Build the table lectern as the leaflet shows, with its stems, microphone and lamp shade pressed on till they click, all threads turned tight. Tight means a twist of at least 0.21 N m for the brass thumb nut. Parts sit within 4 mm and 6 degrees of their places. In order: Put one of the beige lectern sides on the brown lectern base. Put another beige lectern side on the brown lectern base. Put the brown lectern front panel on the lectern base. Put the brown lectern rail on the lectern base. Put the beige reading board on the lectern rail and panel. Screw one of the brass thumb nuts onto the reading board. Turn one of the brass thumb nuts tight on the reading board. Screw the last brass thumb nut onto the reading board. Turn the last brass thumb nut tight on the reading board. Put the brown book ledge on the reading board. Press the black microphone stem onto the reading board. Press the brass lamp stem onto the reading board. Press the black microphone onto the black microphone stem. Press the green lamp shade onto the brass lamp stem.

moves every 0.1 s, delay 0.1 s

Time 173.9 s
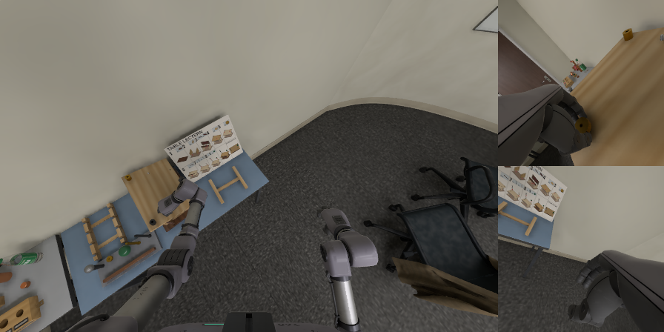C567 R578685263512599494492507599040t515519624i523574625m505574625r489540566l473538559e570646163 L397727285480597483593524529022t515471624i522433626m505435625r489460562l473462556e444655226 E500567

L500501499489555490500r500499497l500500498
L500501499489555491500
L500501500489555490500t502480494r500499497l500499498
L500501499490554490500
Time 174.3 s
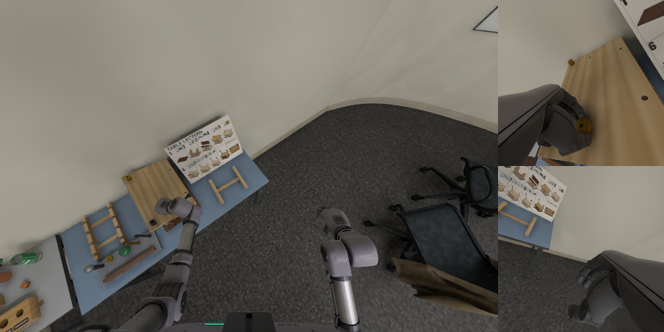C567 R578685263512599494492507599040t515519624i523574625m505574625r489540566l473538559e570646163 L397727284480596483586509450022t515472624i522434626m505435625r488459559l473462554e440658203 E500567

L500501499490554490500
L499501499489554490500r500499499l500499498
L499501500489554490500
L499501500489555490500
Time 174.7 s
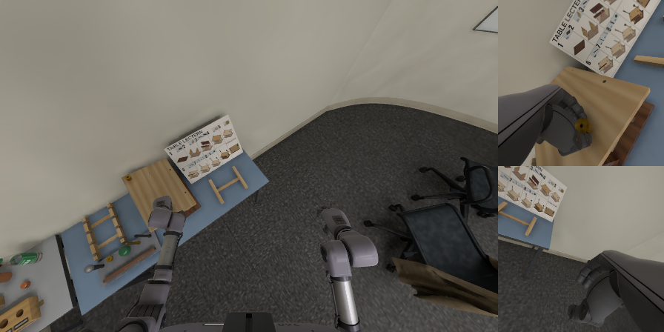C567 R578685263512599494492507599040t515519624i523574625m505574625r489540566l473538559e570646163 L397727284479596483515486402022t515472624i522434626m505436625r488458556l473461552e422653192 E500567

L500501499489554490500
L499501499488555490500
L499501500488554490500
L499501500488555489500
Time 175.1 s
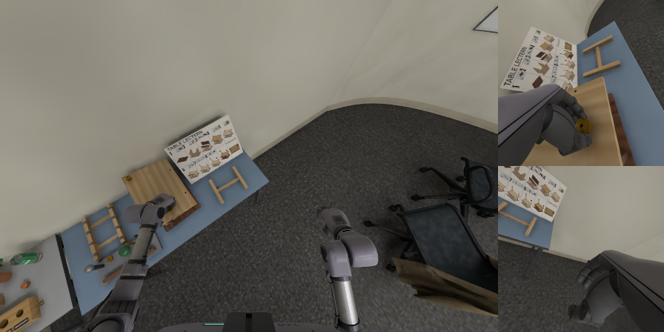C567 R578685263512599494492507599040t515519624i523574625m505574625r489540566l473538559e570646163 L397727284479596484439474425022t515472624i522434626m505436625r488458556l472461551e407649203 E500567

L499501499488554490500
L500501499487554490500
L500502499487554491500
L500502499488555491500
